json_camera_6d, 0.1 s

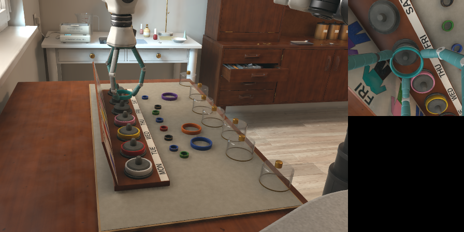R -160 -71 1027, -5 92 40, 70 32 -64, 53, tips 0 -32 198, 29 17 199, -29 16 199. Base. Camera 438, 6 -92 -40
{"arm": {"position": [-0.160, -0.071, 1.027], "rotation": [0.715, -0.243, 0.655, 0.697, 0.321, -0.641], "gripper": 0.053, "thumb": [0.000, -0.032, 0.198], "index": [0.029, 0.017, 0.199], "middle": [-0.029, 0.016, 0.199]}, "base": [0.000, 0.000, 0.000]}

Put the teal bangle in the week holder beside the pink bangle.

{"arm": {"position": [-0.161, -0.070, 1.028], "rotation": [0.715, -0.236, 0.659, 0.696, 0.328, -0.638], "gripper": 0.038, "thumb": [0.000, -0.017, 0.195], "index": [0.007, 0.006, 0.193], "middle": [-0.008, 0.005, 0.194]}, "base": [0.000, 0.000, 0.000]}
